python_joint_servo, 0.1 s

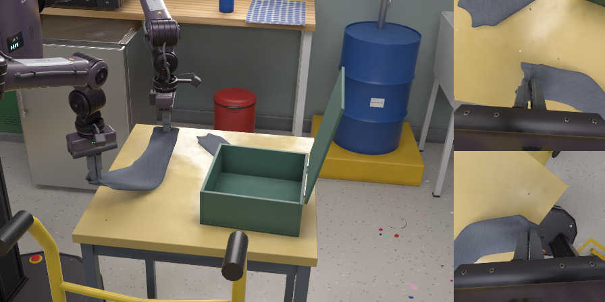R joints 93 43 -109 119 -74 -7 30, 383 -151 103, 0 1 -100, -71 -70 0, 2. L joints 93 35 -108 99 -73 0 -13, 474 143 104, 1 0 -100, 23 -97 0, 4. Torso joints 782. Base. Camera 947 -1239 862, -18 85 -50, 98 22 3
right.servo_j([1.617, 0.752, -1.896, 2.077, -1.291, -0.114, 0.526])
right.gripper.move(0.002)
left.servo_j([1.632, 0.604, -1.893, 1.721, -1.272, -0.001, -0.234])
left.gripper.move(0.004)
torso.move(0.782)
base.move(0.000, 0.000, 0.000)

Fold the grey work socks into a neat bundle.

right.servo_j([1.729, 0.677, -1.963, 2.186, -1.258, -0.063, 0.676])
right.gripper.move(0.000)
left.servo_j([1.739, 0.719, -1.973, 1.913, -1.251, 0.022, -0.154])
left.gripper.move(0.000)
torso.move(0.780)
